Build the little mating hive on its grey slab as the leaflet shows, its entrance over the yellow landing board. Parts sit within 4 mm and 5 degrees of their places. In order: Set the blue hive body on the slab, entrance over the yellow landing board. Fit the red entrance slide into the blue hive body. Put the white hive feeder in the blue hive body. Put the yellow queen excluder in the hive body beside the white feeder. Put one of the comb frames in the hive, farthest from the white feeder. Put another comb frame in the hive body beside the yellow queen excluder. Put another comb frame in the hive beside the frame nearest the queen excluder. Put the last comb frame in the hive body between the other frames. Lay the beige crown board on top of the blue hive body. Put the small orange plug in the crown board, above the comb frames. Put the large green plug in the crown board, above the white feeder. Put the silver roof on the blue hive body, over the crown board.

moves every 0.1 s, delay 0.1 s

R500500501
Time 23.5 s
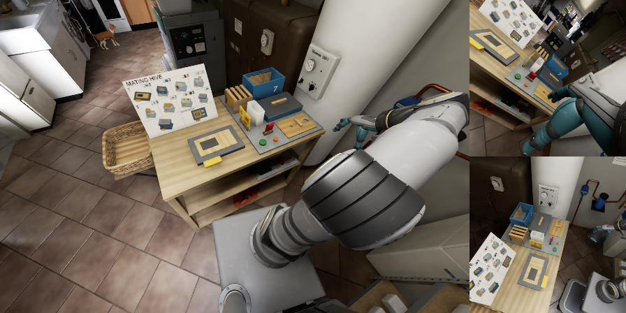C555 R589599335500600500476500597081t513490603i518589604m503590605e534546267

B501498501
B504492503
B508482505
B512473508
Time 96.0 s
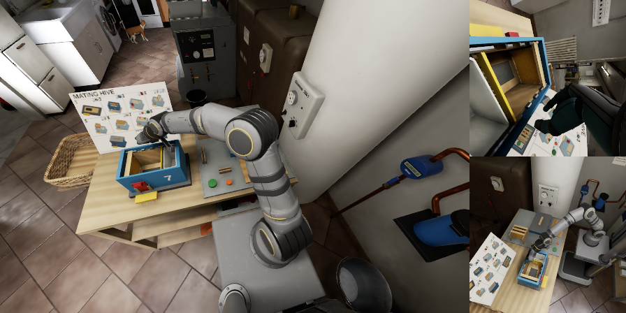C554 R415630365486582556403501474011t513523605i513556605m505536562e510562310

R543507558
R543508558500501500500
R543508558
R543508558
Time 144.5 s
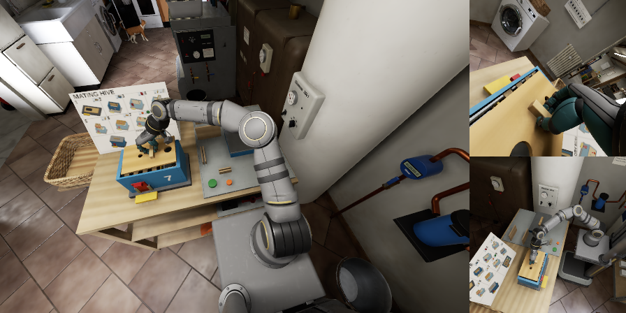C554 R418631344494600506403496475012t513528604i517552605m503554604e517577320

R503502492
R503500492
R502500494
R501501498498500500500
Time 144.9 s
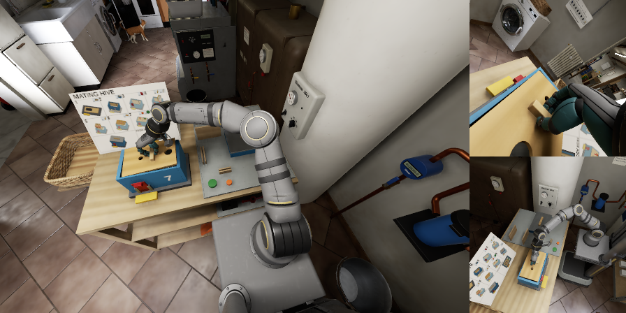C554 R419632341494600506403496475012t513528604i517552605m503553604e518576319

R500502500496500499500
R498503501495500499500
R496502501496501499500
R495501500
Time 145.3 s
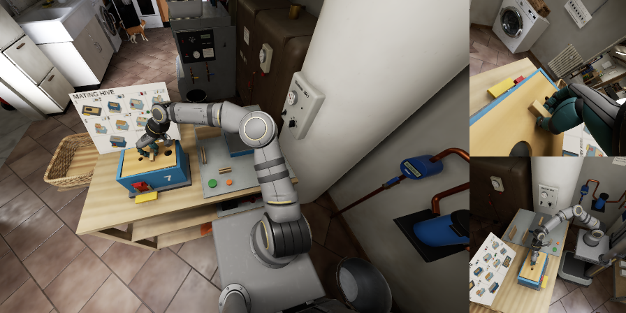C554 R418633341496600502403496475012t513528604i517552605m503553604e517578320

R497500500499501500500
R499502501499501502500
R501503501498501503500
R502505501498501504500
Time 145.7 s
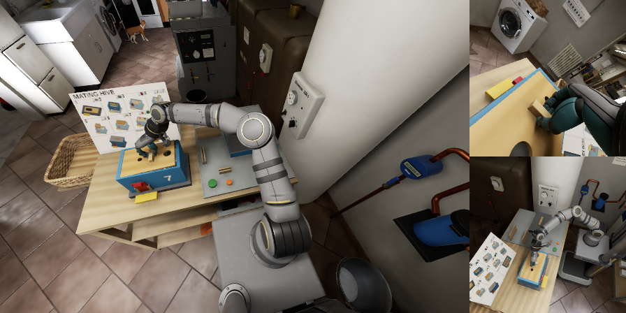C554 R417634342494600500403495477012t513528604i517552605m503553604e516579321

R503505501499501504500
hold
hold
hold
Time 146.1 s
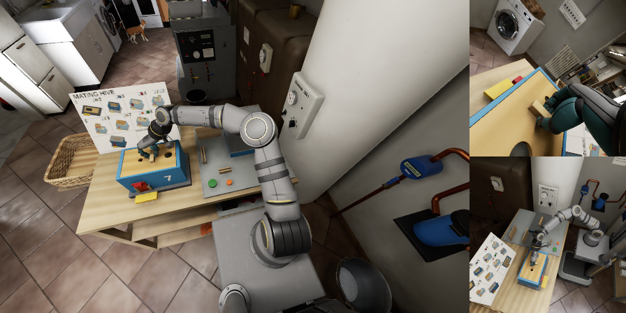C554 R418636342491600499403491478012t513528604i517552605m503553604e518579322

hold
R501500500t501504499i500497499m500499500
Rt500499500i500499500m500499500
Ri500501500m500501500
Rt500498500i500502500m500502500
Rt500498500i500502500m500503500
Rt500497500i500503500m500503500
Rt500489500i500508500m500509500
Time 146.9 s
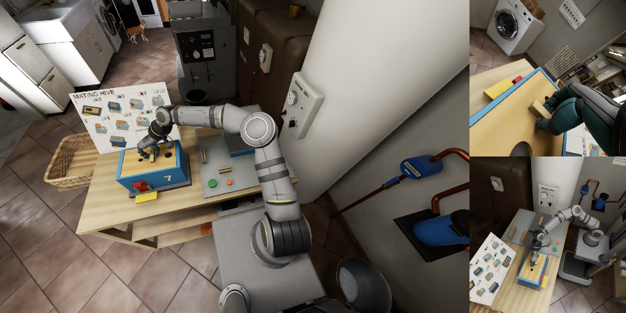C554 R418636342491600499403491478018t513525604i517555605m503556605e518579322

Rt500486500i500509500
Rt500485500
Rt500488500
Ri501501500
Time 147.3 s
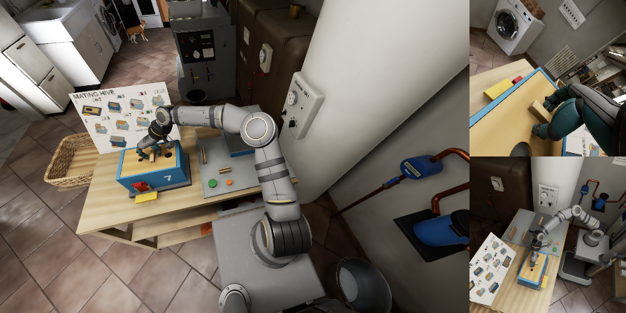C554 R418635342491600499403491478039t513512604i517564605m503564605e518579322

hold
R501497501t500497500
R502491501t500499500
R503479500t500500501m500500501
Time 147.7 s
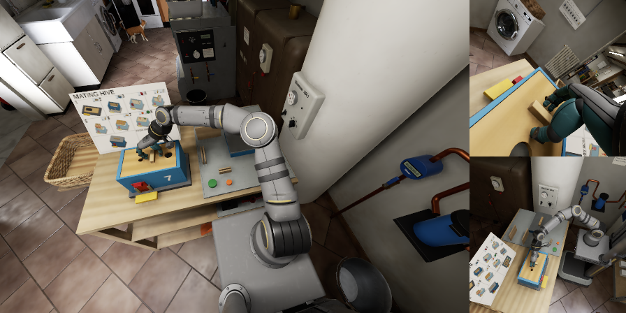C554 R418635342491600499403491477043t513508604i518564605m503564605e518579322

R505464499t500504500
R512458498499501500500t500505500
R523460496499503500500t500505500e522480490
R538473494499505499500e536477488
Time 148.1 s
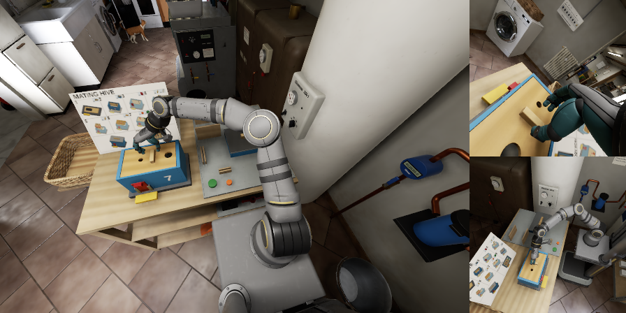C554 R421623341491600499403491479039t513513604i518564605m503564606e522574319

R552488491500506498500
R561504489500507498500
R565517488500508497500
R565525489499508497500
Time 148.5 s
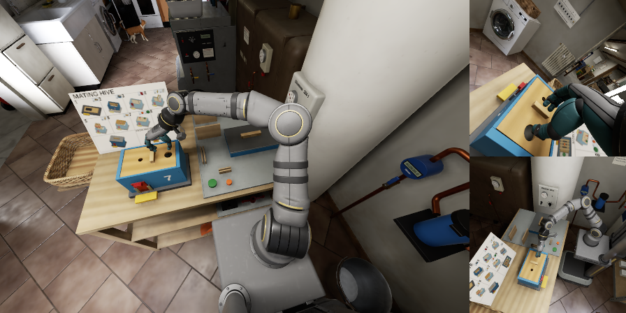C554 R435621342493600500401493485037t513514604i518564605m503564606e535565318

R564529489499508497500
R563531489499507498500
R563532489499507497500
R562532489500507497500
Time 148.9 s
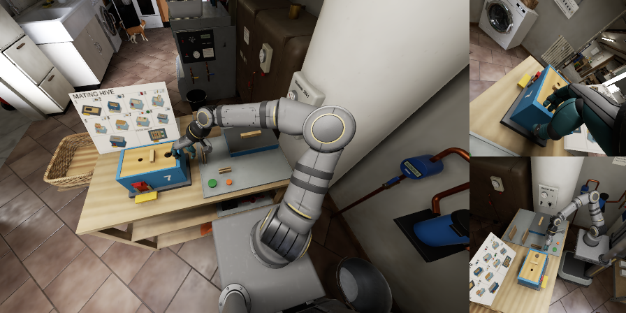C554 R456631339495600500400495494037t513514604i518564605m503564606e551562310

R562532489500507497500
R561534489500507498500
R560535489499507498500
R556537490499507498500
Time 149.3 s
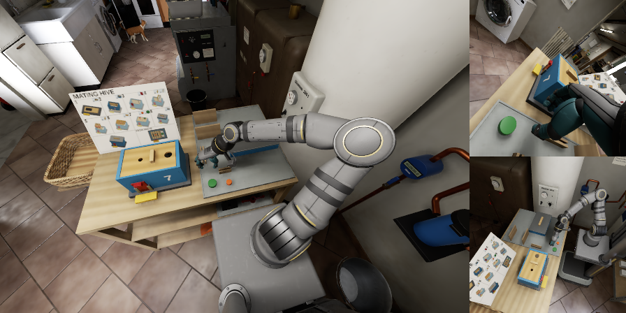C554 R476642336497600500400497502037t513514604i518564605m503564606e564563301

R549538492500506497500
R538536494500505498500
R524529496
R513520498
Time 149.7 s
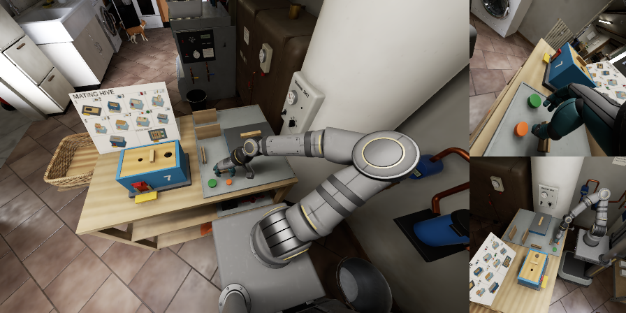C554 R490654333499600500400499509037t513514604i518564605m503564606e571565296

hold
hold
hold
hold
hold
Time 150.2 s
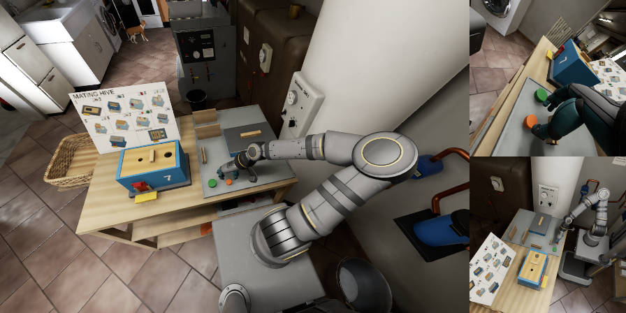C554 R492657333500600500400500509037t513514604i518564605m503564606e571566296

hold
R499500501
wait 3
R500506500t500499500i500501500m500501500
R500512500
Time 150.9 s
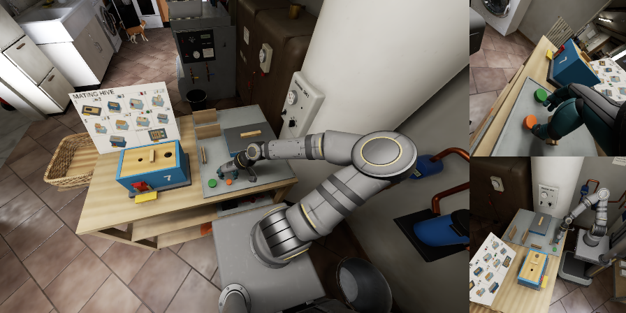C554 R491657333500600500400500509037t513514604i518564605m503564606e571566297

R500521501
R500525501500500499500
R500524501
R500518501
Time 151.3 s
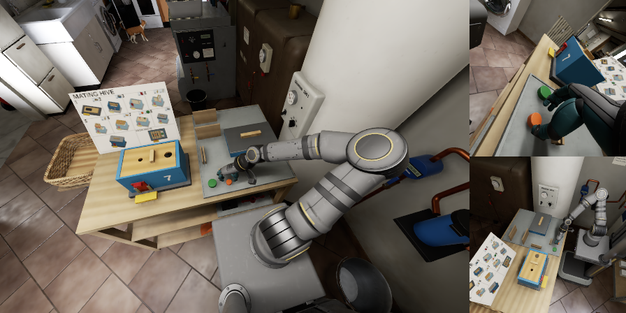C554 R491664333500600500400500509039t513513604i518565605m503565606e569568302

R500510501
hold
R500501500
hold
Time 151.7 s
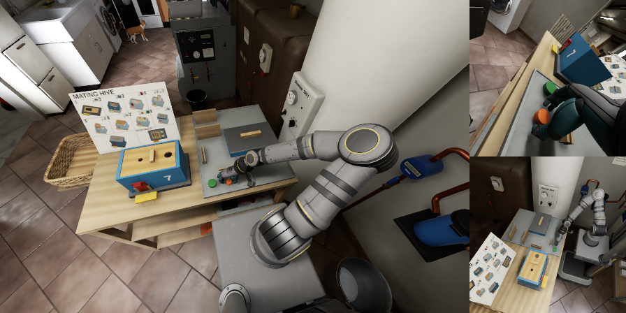C554 R491667333500600501400500509039t513513604i518565605m503565606e568569304

hold
Rt500505500i500495500m500494499
hold
Ri500495500
Rt500504500i500495500m500496500
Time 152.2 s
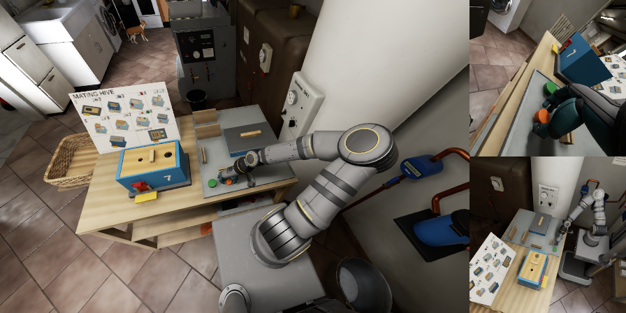C554 R491667333501600501400500509030t513517604i518560605m503560605e568569304

Rt500504500i500496500m500496500
Rt500504500i500496500m500496500
Rt500504500i500495500m500496500
Rt500504500m500496500
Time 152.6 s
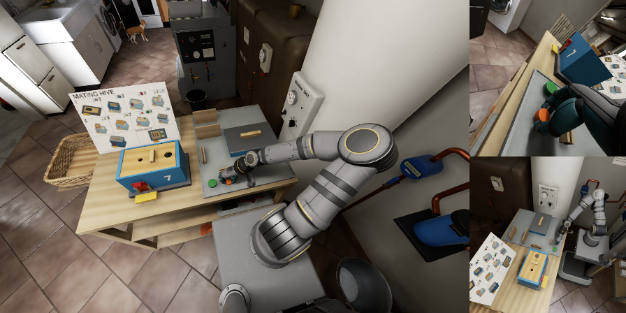C554 R491667333501600501400501509022t513521605i518555605m503555605e568569304

Rt500499500i499500500m500496500
Rt500510497i499494498m500498499
Rt502522493i499487496m500495498
Rt502523492i500487495m501495497
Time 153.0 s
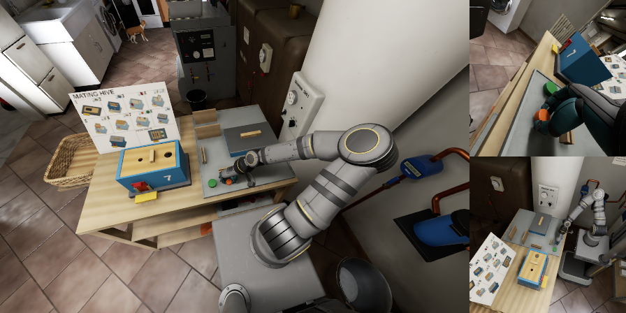C554 R491667333501600501400501509019t513523604i517554605m503554605e568569304

R500497501t502520493
R500493501t501520493i499486495m501492497
R500484501t501521493
R499473500i499485495
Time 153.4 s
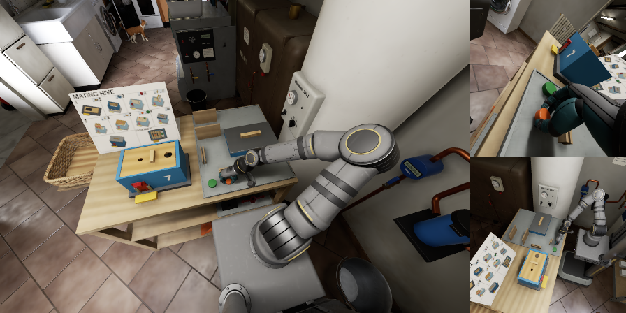C554 R491665334501600501400500509018t513524604i518554605m504554605e569568303

R496463500t502522492i499485495
R492457501
R485454502t503525490i498483493m500490496
R477454503t503528489i499481493
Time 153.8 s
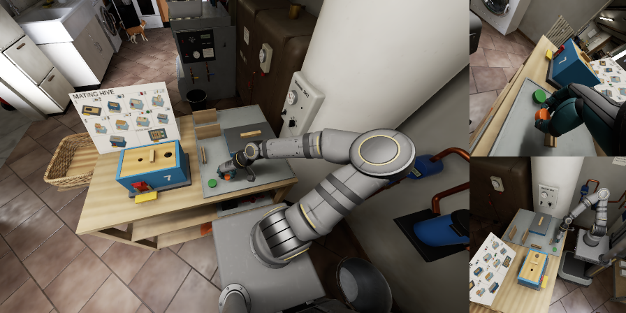C554 R489652334501600501400501509018t513524604i518553605m503554605e569564295

R467457504
R459460505
R451465506499500501500
R445469506
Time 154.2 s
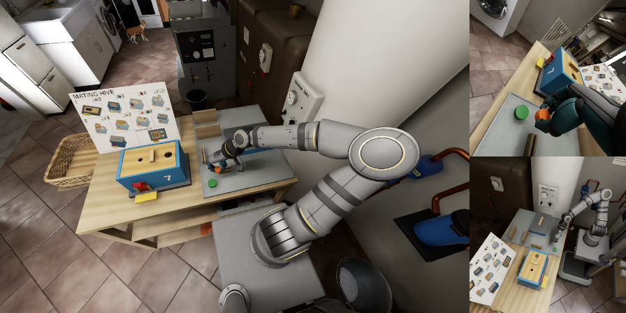C554 R477639335501600500400501509017t512524604i520552605m503554605e562559296

R440473507
R436477508
R433480508t505528489i497483493
R430482508
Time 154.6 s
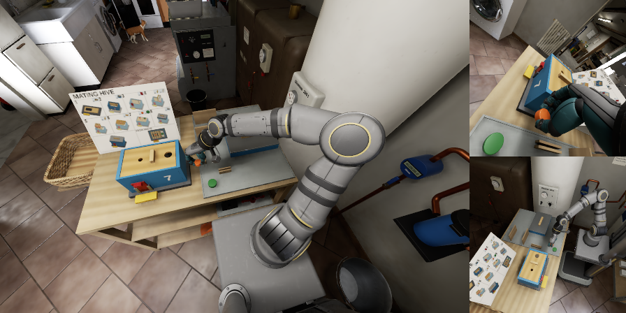C554 R457631337501600499400501509017t512524604i520552605m503554605e546555302

R429483508
R429484509
R429485509
R429487509
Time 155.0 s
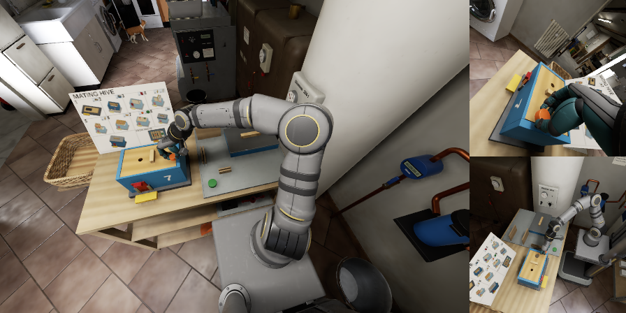C554 R433625339501600499400501509017t513524604i519553605m503554605e528557309

R430491509
R431496509
R439505508
R450514507
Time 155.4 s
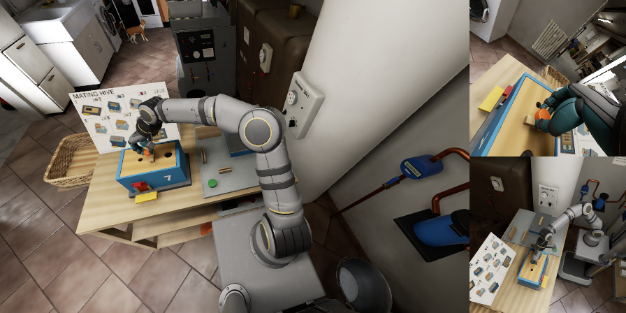C554 R410623341501600499400501509017t513524604i519553605m503554605e509566314

R466519505
R481519504
R492515503
hold
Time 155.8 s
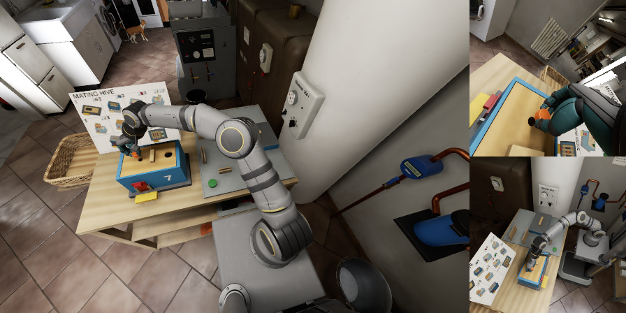C554 R401628342500600500400500509017t513524604i519553605m503554605e501573316

hold
hold
hold
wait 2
R502499500
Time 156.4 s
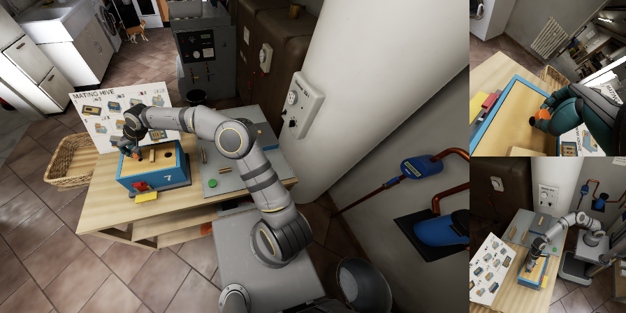C554 R401630342500600500400500509017t513524604i519553605m503554605e500573316

hold
Rt505528488i498482492m501490496
R502499500
hold
hold
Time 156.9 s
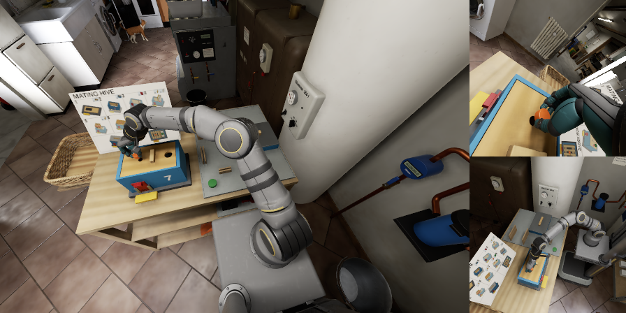C554 R401630342500600500400500509017t514524604i519553605m504554605e501573316

hold
R501503501
R501507501500501500500
R501511501
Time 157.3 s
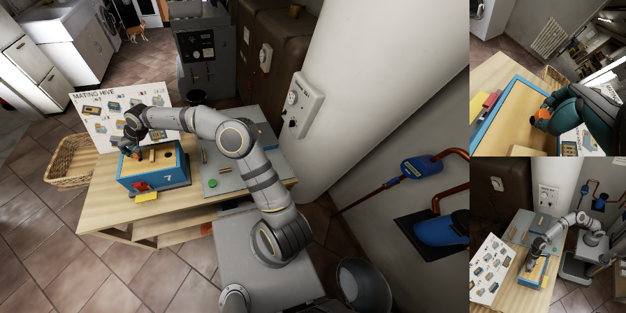C554 R401630343500600500400500509017t514524604i520553605m504554605e501573316

R501512500
R501511500
R501509500501501500500
R501508500501503500500
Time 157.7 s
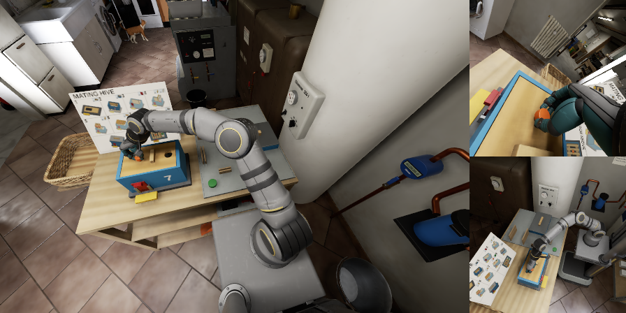C554 R401634342500600500401500510017t514524604i520553605m504554605e500574316

R501508500500505500500
R501508501500506500500
R501508501499508500500
R501507501500510499500
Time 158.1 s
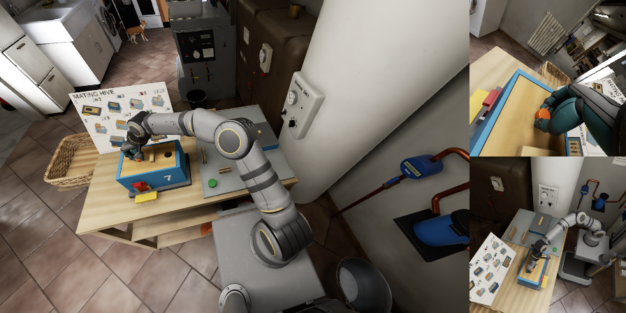C554 R401635343500600501401500516017t514524604i520553605m504554605e500573315

R501506501500512499500
R501507501500513499500
R501507501500513500500
R501506501499512500500
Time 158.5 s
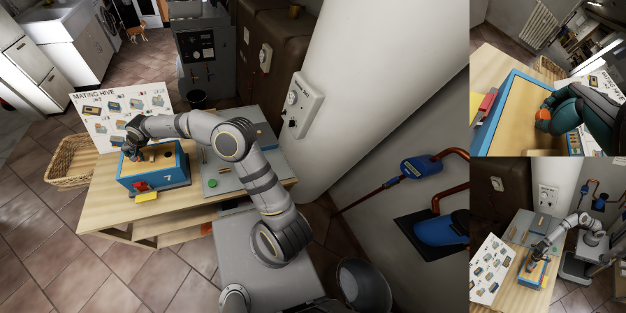C554 R401636343500600501404500529017t512523604i520552605m504554605e498570312

R501504502499510500500
R501503502499508499500e498497496
R501501502500506499500t509528488
R502501501500504499500
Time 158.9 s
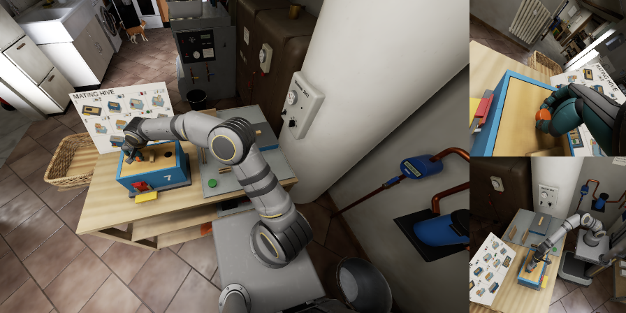C554 R401635343500600500408500538017t511523604i520552605m504554605e497568310

hold
R501501501
hold
hold
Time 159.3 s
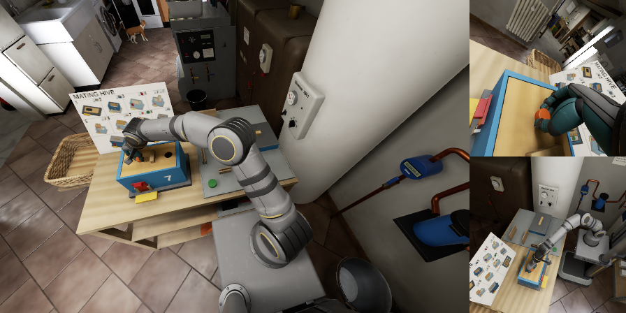C554 R404636339500600500409500541017t514523604i520552605m504554605e501569304

hold
Rt502515496i498491497m500495498
Rt499500500i500499500m500500501
Rt500499500i500501500m500501500
Rt500499500i501501500m500502500
Rt501499500i500502500m500502500
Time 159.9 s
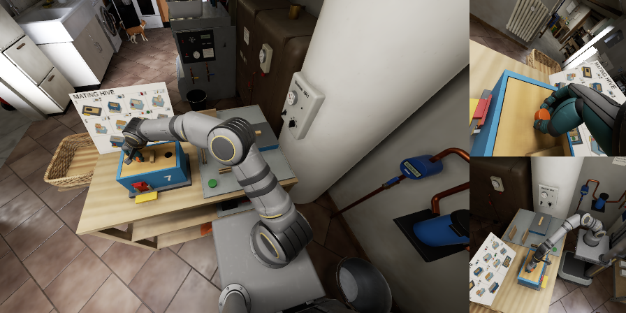C554 R404636339501600500409500541021t514521605i520554605m504555605e500569304

Rt500498500i500503500m500503500
Rt500492500i500510500m500508500
Rt499490500i499512500m500509500
Rt499490500i499512500
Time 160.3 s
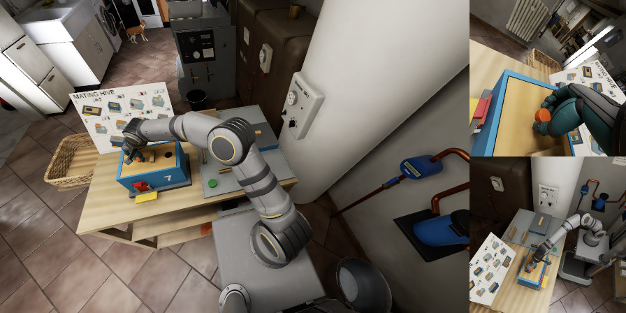C554 R405636339501600500409501541034t514515604i520561605m504562605e500569304

Rt499494500i498509500m500505501
Rt499500500i497506500m500504500
Rt500503500m499503500
R501497500i499497500m499503500
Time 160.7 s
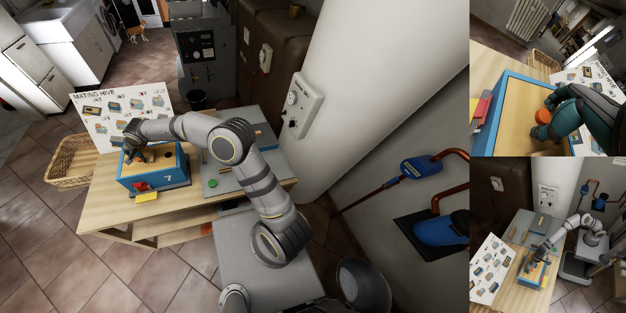C554 R404636339501600500409500541044t513511604i517570605m504566605e500569304

R501491500t500502500i501498500m500501500
R502480500t500504500i501498500m500499500
R504468500t500513498i500493499m500495499
R513463499500499500500t499500500i500498500m500498500
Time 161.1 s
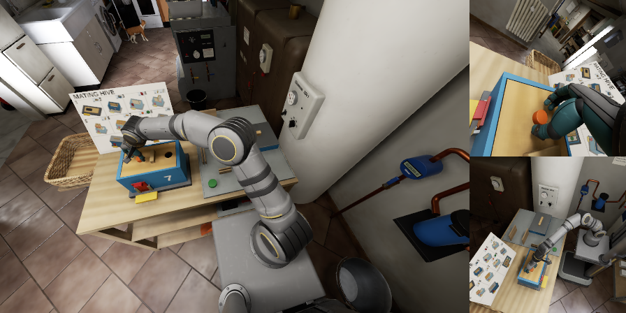C554 R405631338501600500409500541037t513517604i517567605m503565605e502567303

R526464496500497500500t500497500i500498500
R542473494500495500500
R556485491500493500500
R564496490500492500500
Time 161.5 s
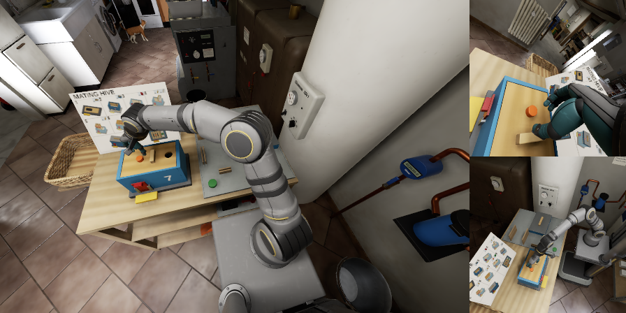C554 R416621337500600501407500537038t513515604i517565605m503565605e512559300

R568505489500491500500
R568511489499491500500e550482480
R568516489499491499500e548487481
R567520490499491499500
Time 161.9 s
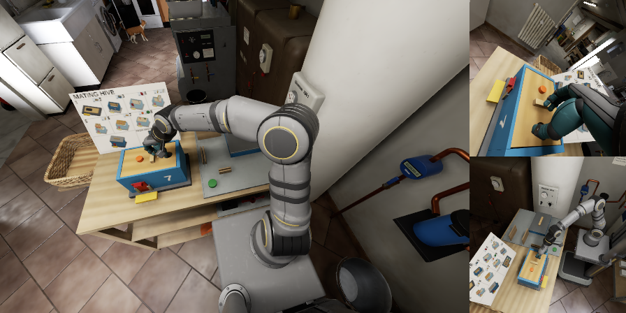C554 R437624333500600501404499527038t513514604i517565605m503565605e529552293

R567523490500491499500
R565527490500492500500
R562531490500492500500
R557536491499493500500
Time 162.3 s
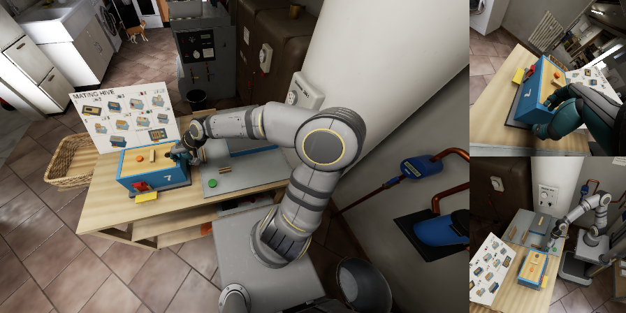C554 R455632335500600501402500517038t513514604i517565605m503565605e541551295

R552543492499493500500
R542548493499494500500
R531552495
R520547497500497500500
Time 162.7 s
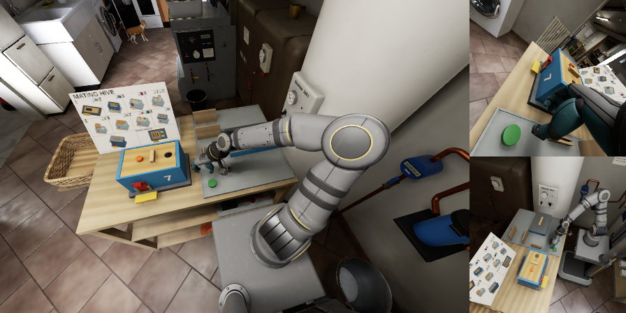C554 R470647332499600500401499510038t513514604i517565605m503565605e553556300

R510537498
R505523499
R502511500500500499500
hold
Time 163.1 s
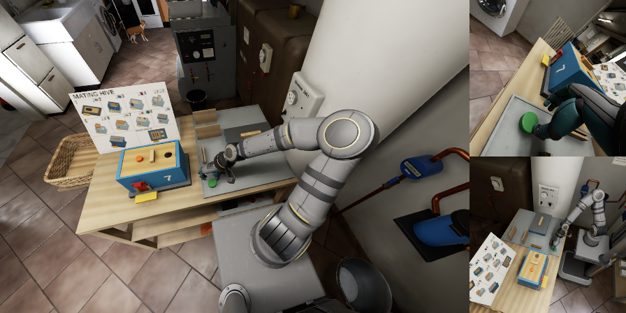C554 R473657332499600500400499509038t513514604i517565605m503565605e553560306

hold
hold
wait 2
R499500500
hold
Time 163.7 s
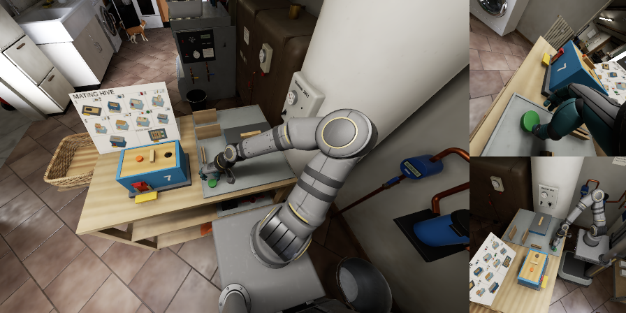C554 R473657332500600500400500509038t513514604i517565605m503565605e553559306

hold
hold
hold
R500505501t500494500i500506500m500506500
R500511501t500492500i500507500m500507500
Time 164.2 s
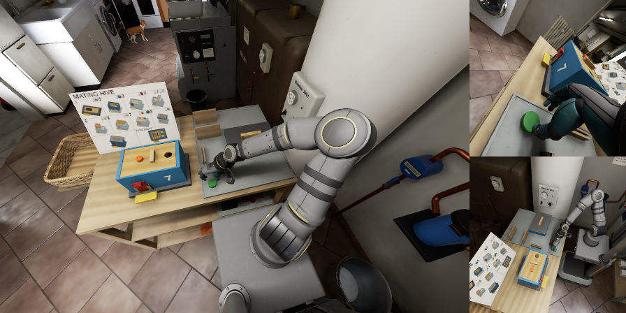C554 R473658332500600500400500509040t513513604i517566605m503566605e552560306

R500520502m500506500
R500525501
R500524501t500499500
R500519500
